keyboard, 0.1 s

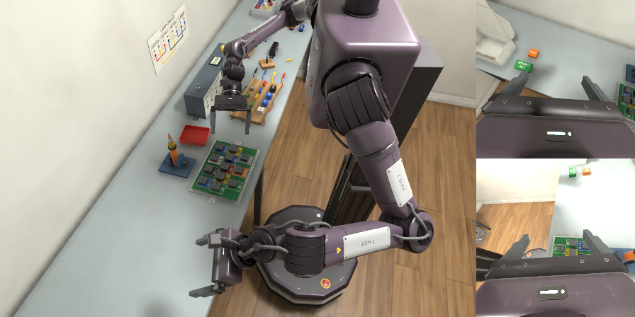R -50 789 775, -7 57 -82, -98 9 15, 110. L -111 729 276, -75 66 3, 3 -1 100, 110. Base. Camera 1051, -2 77 64, 100 3 0

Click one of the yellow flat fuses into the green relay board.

B 0 0 0.1
